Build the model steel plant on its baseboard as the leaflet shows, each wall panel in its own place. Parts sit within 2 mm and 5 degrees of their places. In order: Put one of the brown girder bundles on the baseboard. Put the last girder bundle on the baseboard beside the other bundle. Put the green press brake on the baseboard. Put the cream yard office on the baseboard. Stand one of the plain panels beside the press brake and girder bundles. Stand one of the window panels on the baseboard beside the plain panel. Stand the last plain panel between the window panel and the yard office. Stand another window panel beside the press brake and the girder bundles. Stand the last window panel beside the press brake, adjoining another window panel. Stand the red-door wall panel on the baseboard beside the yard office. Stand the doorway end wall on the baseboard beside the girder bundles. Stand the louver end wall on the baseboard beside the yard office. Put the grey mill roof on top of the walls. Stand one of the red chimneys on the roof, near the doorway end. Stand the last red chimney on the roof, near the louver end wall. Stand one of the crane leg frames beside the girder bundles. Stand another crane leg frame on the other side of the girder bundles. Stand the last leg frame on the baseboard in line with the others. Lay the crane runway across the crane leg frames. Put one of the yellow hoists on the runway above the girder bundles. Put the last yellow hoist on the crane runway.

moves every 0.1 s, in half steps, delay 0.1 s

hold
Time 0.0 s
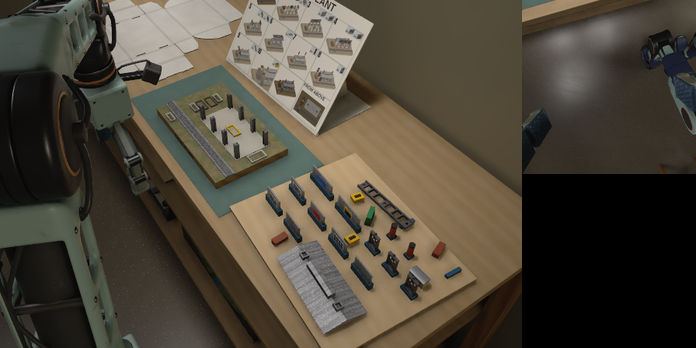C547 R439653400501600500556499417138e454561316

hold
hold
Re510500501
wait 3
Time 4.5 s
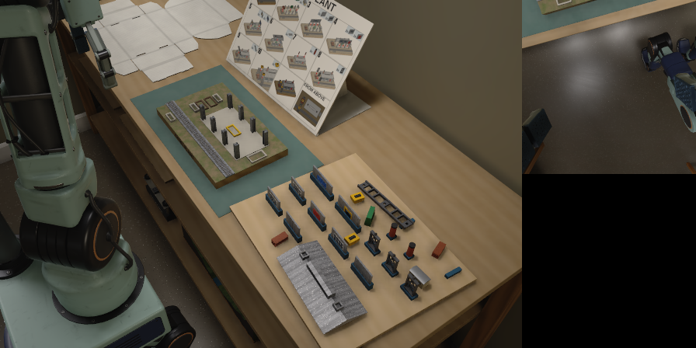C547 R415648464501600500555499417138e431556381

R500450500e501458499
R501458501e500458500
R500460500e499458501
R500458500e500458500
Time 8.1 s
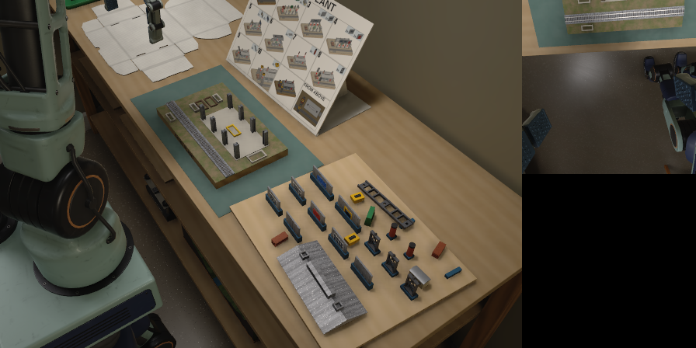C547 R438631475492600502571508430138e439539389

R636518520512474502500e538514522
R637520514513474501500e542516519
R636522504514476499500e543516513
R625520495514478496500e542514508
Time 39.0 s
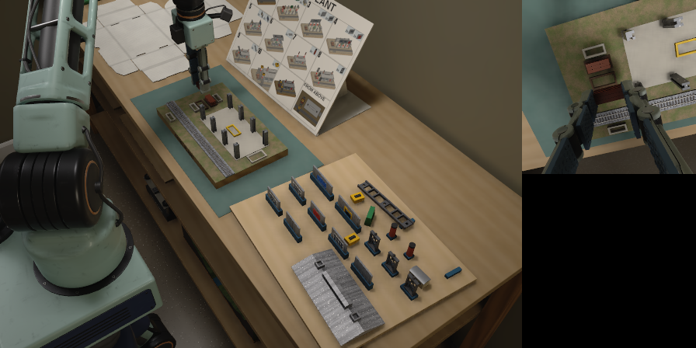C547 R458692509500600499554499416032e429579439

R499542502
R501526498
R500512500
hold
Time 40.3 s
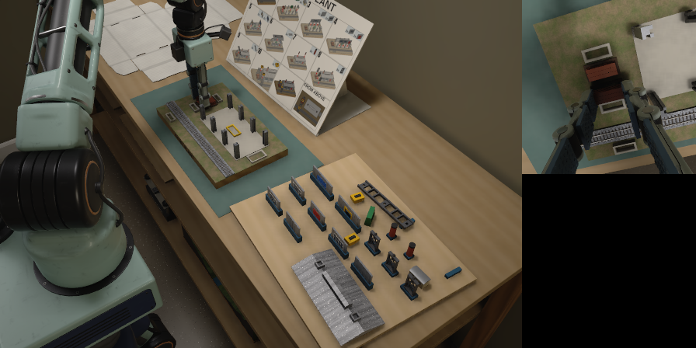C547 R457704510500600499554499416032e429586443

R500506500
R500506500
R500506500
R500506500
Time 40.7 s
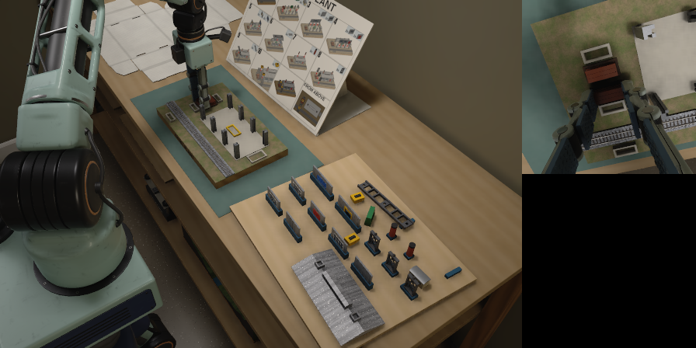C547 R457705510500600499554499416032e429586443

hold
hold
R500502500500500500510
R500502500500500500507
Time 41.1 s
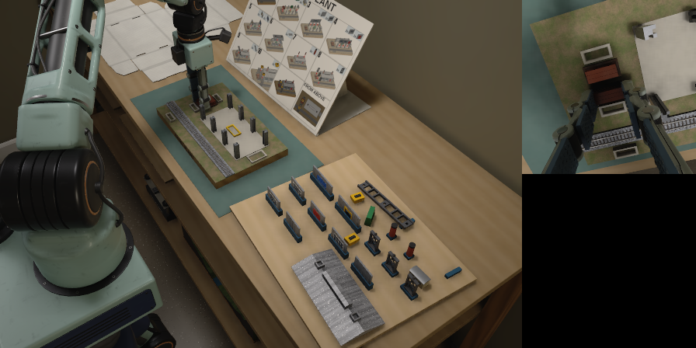C547 R457705510500600499554499416032e429587443

hold
hold
R500488500
R500468500
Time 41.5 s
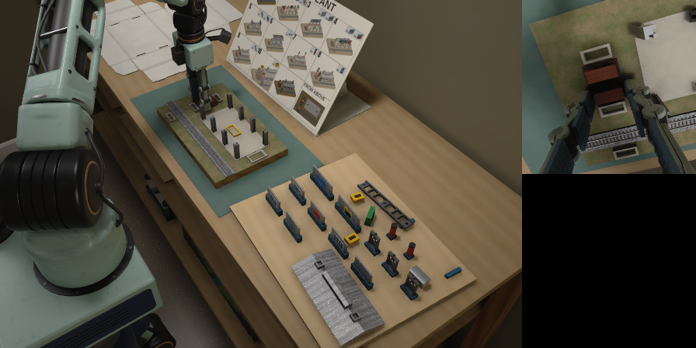C547 R457706510500600499554499416040e429587443

R501450498
R505436496
R517440482
R536458465500502500500e506462478
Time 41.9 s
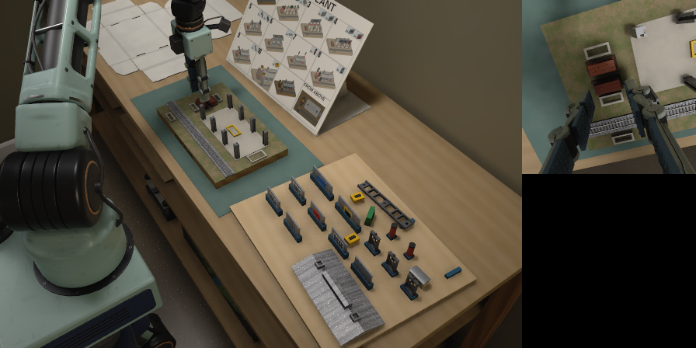C547 R457696510500600500554500416040e429581440

R555478448500508500500
R570490434499514502500
R578496427499520502500
R579500426498522499500
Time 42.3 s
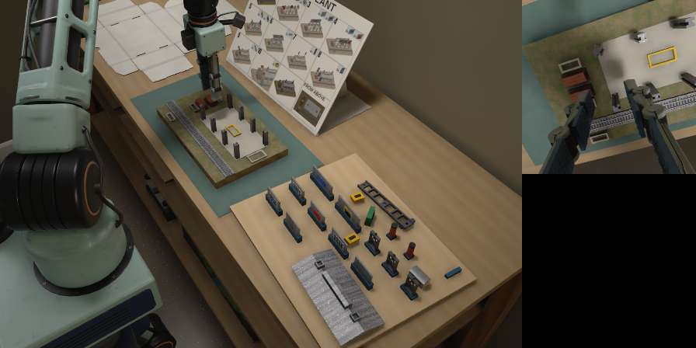C547 R468690499500600500549500413040e433572435

R578500425498524499500
R578500425498526499500
R579500426500526500500
R578500425500526500500
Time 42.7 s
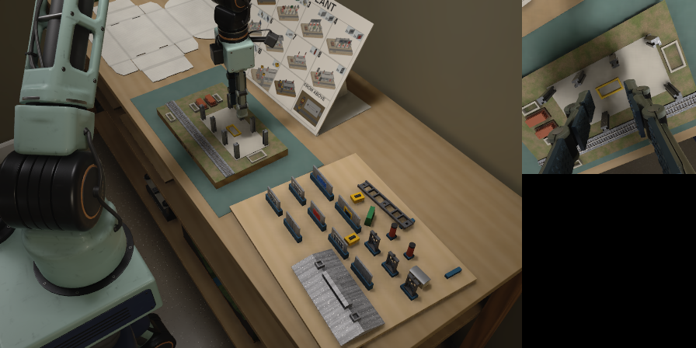C547 R485690483500600500532500405040e440567430

R578498425498526499500e533492487
R578500425497524501500e532496488
R578500425499524502500
R579500426500526500500
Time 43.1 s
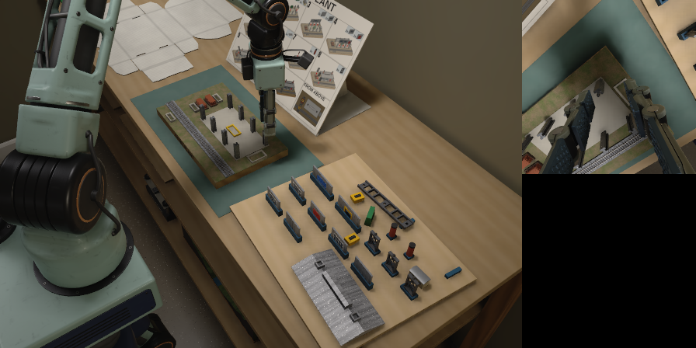C547 R502690467500600500514500401040e448564426

R579498426498526499500
R578500425498526499500
R577500426500524500500
R578500425500524500500
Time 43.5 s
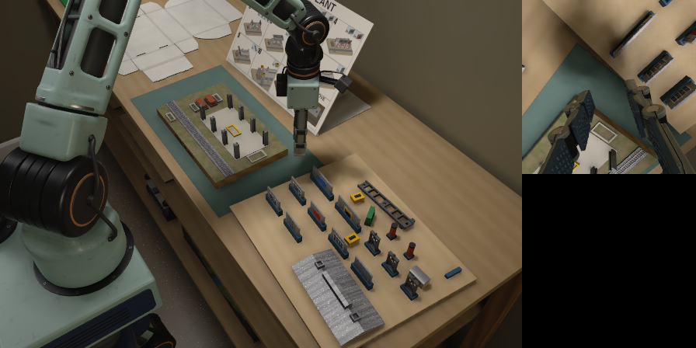C547 R519689450499600500494500400040e458564422

R578500425500524500500
R578500425498526499500e545516486
R579500426499526497500e544518488
R577500426500522500500e549520482
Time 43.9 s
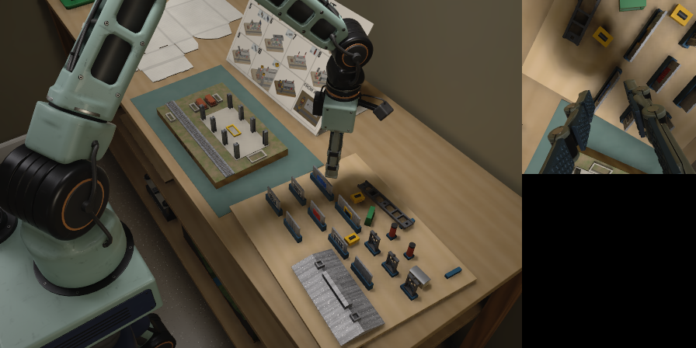C547 R536689434499600500475499403040e469566418

R571500432500518500500
R562500439498514499500
R543508458501508498500
R522522478501504498500
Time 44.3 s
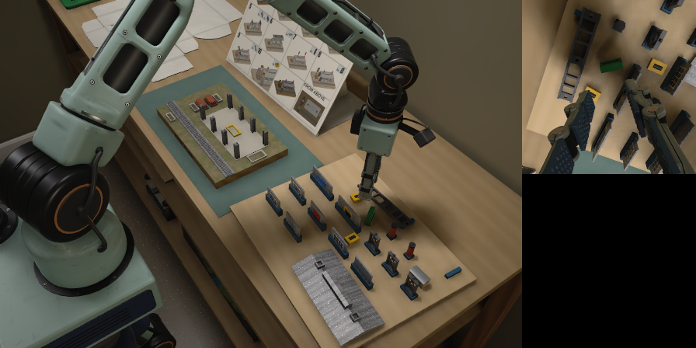C547 R552689419499600500462499408040e480571414

R509524492
R503516499
hold
hold
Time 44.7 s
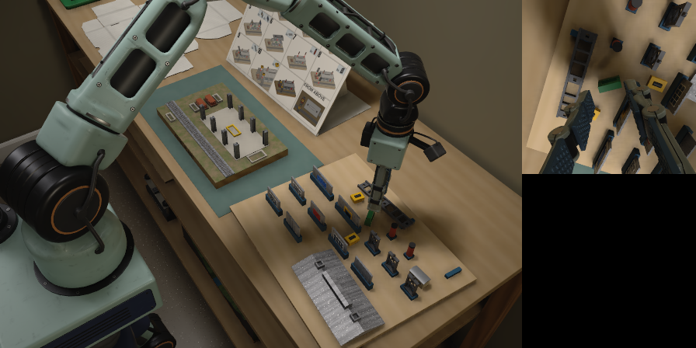C547 R555693416499600500460500408040e483573413

R500500500
hold
hold
R500516500
R499532502
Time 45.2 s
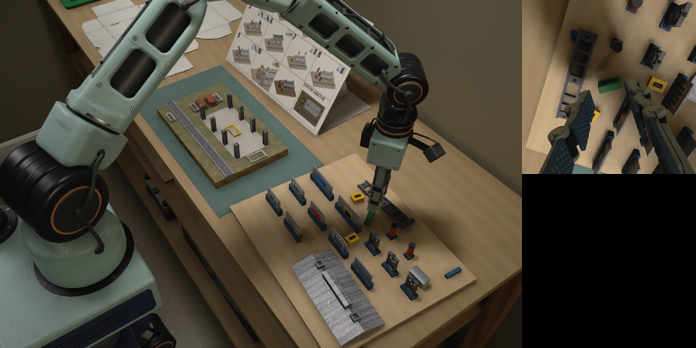C547 R555694416500600500460500408040e483574413

R499544502
R500548500
R498544499
R500534500
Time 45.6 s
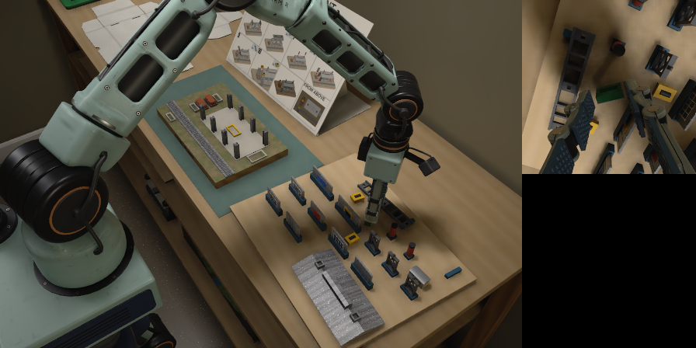C547 R555704416499600500460500408040e486578414

R500518500
R500506500
hold
R500500500
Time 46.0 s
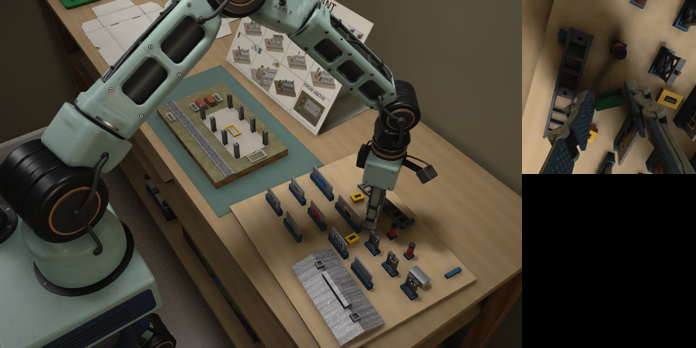C547 R554707416499600500460500408040e488581414

R500500500498500499460
hold
R500500500500500500500
hold
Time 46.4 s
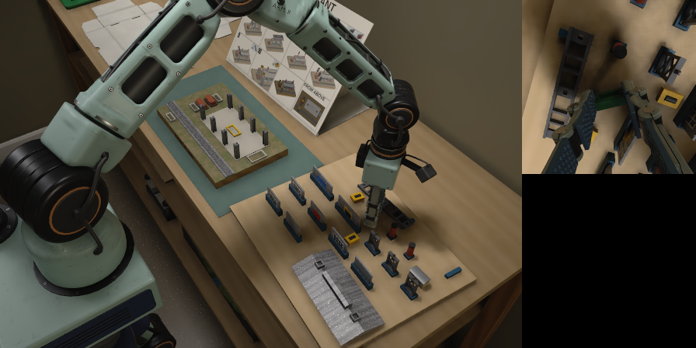C547 R554707416500600499460499408033e488581415

R500498500
R500488500
R500474500
R500454500
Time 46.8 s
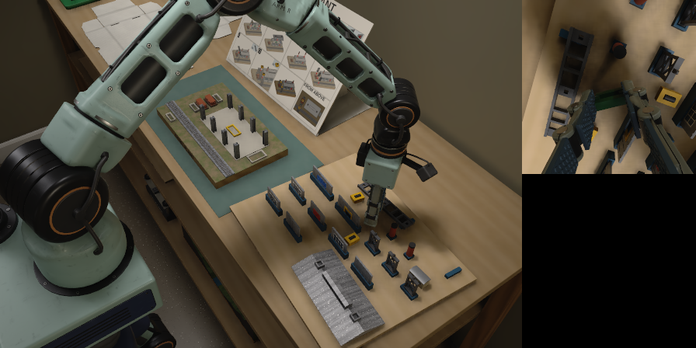C547 R555705416500600500460500408033e487580414

R500444500
R500450500
R500462500e486484501
R502480501
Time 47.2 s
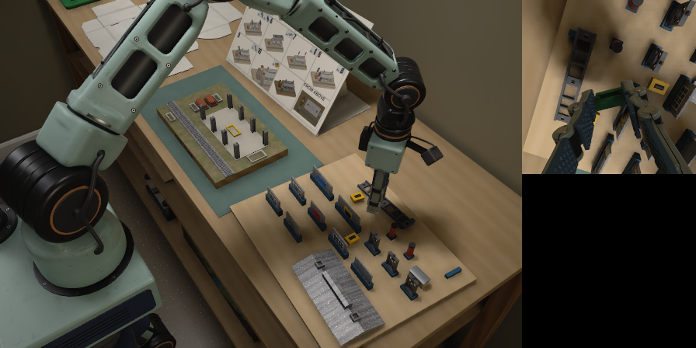C547 R555695416500600500460500408033e484574413

R499494502
hold
hold
R495488504
R489478512500498500500
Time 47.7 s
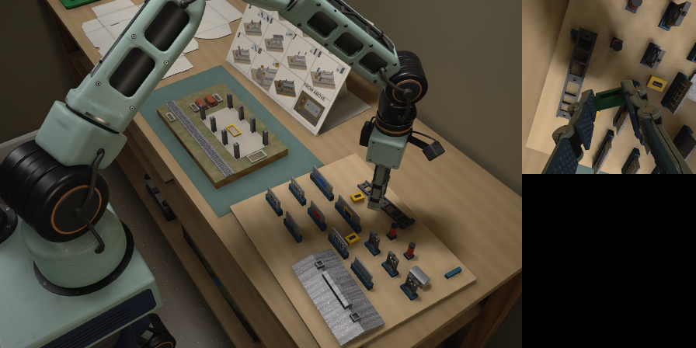C547 R555693416500600500460499408033e483573413

R471480527500490500500
R451490546500484500500
R435496562500476500500
R426494569499470502500
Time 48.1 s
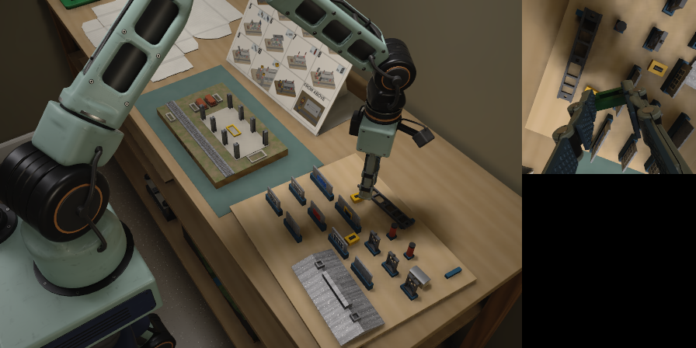C547 R548690422500600500466500406033e477569414

R424492572499468502500
R422494573499468502500
R423494571500468500500e446486518
R423494571502468501500
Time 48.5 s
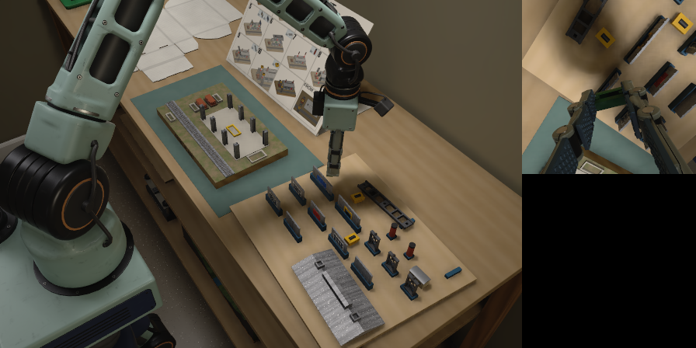C547 R532688437500600499489499401033e466564418

R423492571501468503500
R423494574499468502500
R424494572500468500500
R422494573502468501500
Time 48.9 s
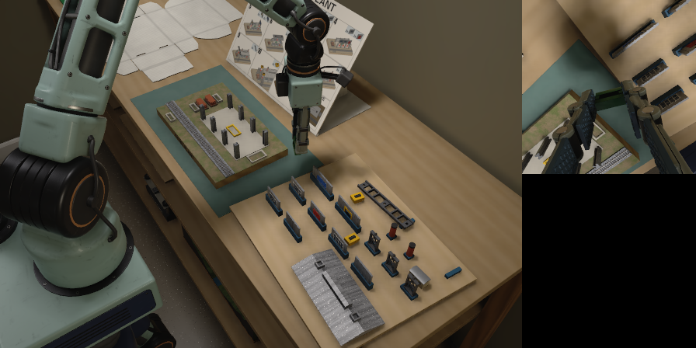C547 R515687453500600499514499401033e456562421

R424496572502468501500
R423498574500468500500
R423500571500468500500
R424502569502470501500e462512522
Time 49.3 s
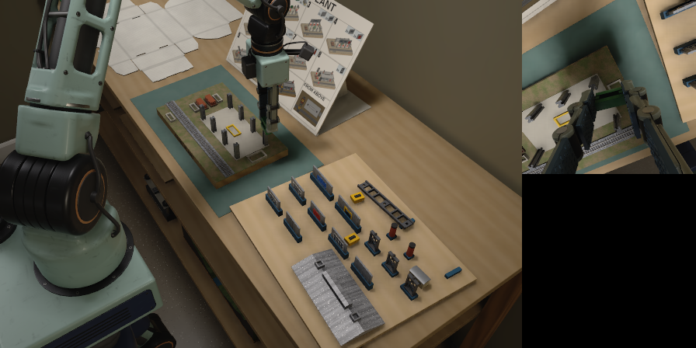C547 R498686469500600499538499407033e447561423

R428508565502478501500e466516524
R440516558500486500500
R460534537500492500500
R480548519
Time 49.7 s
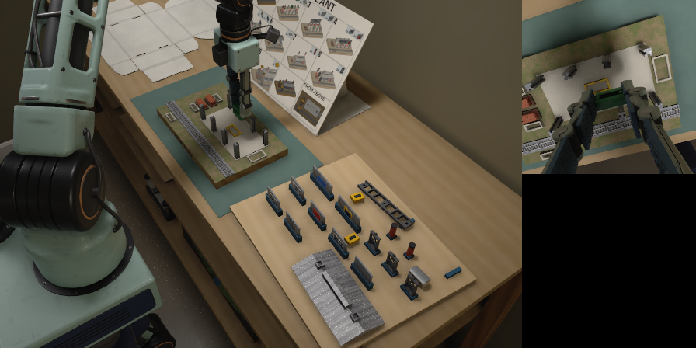C547 R483688483500600499553499415033e440565428

R492552507
R499542502
R501526498
R500512500
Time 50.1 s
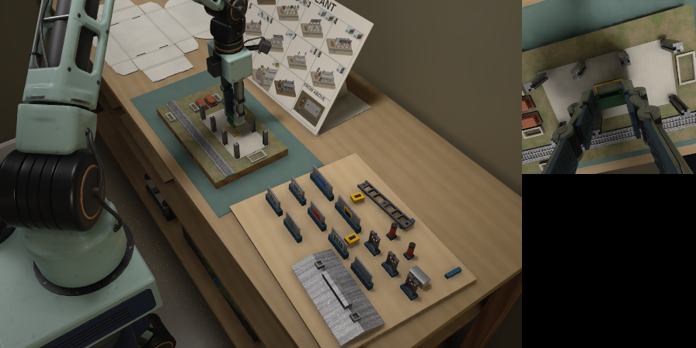C547 R480698485500600499554499416033e440571433

hold
hold
R500500500
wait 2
R500502500
R498506499
